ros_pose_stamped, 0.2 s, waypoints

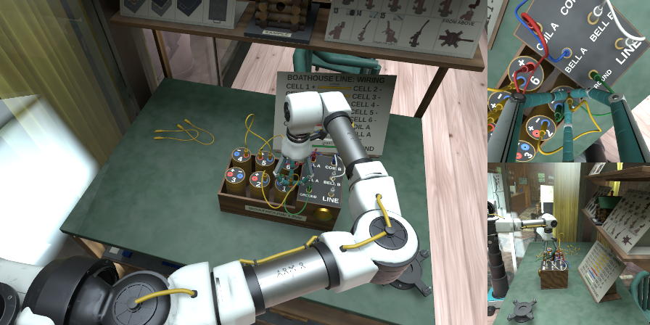R 517 -398 174, -1 0 -100, -100 -10 1, 7, tips 0 -8 198, 9 4 198, -10 5 199. Base. Camera -65 -389 992, 60 14 -78, 19 -98 -3
pose: {position: {x: 0.5169, y: -0.3981, z: 0.1735}, orientation: {x: 0.741, y: -0.672, z: -0.003, w: 0.001}}
gripper: {position: 0.0072}
thumb: {thumb_x: 0.0000, thumb_y: -0.0085, thumb_z: 0.1975}
index: {index_x: 0.0093, index_y: 0.0041, index_z: 0.1982}
middle: {middle_x: -0.0103, middle_y: 0.0045, middle_z: 0.1986}
base: {forward: 0.0000, left: 0.0000, turn_left: 0.000}

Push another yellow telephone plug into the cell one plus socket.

pose: {position: {x: 0.5171, y: -0.3997, z: 0.1740}, orientation: {x: 0.740, y: -0.672, z: -0.002, w: 0.001}}
gripper: {position: 0.0515}
thumb: {thumb_x: 0.0000, thumb_y: -0.0332, thumb_z: 0.1997}
index: {index_x: 0.0296, index_y: 0.0174, index_z: 0.1997}
middle: {middle_x: -0.0297, middle_y: 0.0174, middle_z: 0.1996}
base: {forward: 0.0002, left: 0.0001, turn_left: 0.000}
